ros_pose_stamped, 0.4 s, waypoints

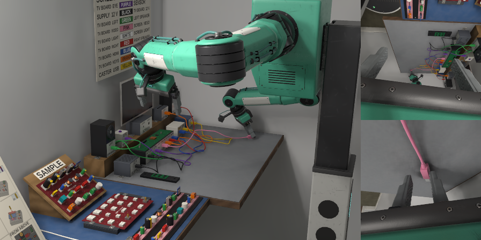R 309 -626 28, -41 -29 -87, 59 -81 -1, 30. L 377 305 389, 3 -51 -86, 99 -10 10, 110. Base. Camera -226 1705 803, 34 -89 -29, -93 -36 1
right_pose: {position: {x: 0.3093, y: -0.6261, z: 0.0280}, orientation: {x: 0.918, y: 0.300, z: -0.248, w: 0.078}}
right_gripper: {position: 0.0297}
left_pose: {position: {x: 0.3771, y: 0.3054, z: 0.3887}, orientation: {x: 0.724, y: 0.638, z: -0.161, w: 0.209}}
left_gripper: {position: 0.1100}
base: {forward: 0.0000, left: 0.0000, turn_left: 0.000}

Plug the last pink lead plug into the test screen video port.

right_pose: {position: {x: 0.3215, y: -0.6186, z: 0.0567}, orientation: {x: 0.918, y: 0.299, z: -0.247, w: 0.078}}
left_pose: {position: {x: 0.3764, y: 0.3054, z: 0.3889}, orientation: {x: 0.724, y: 0.638, z: -0.160, w: 0.209}}
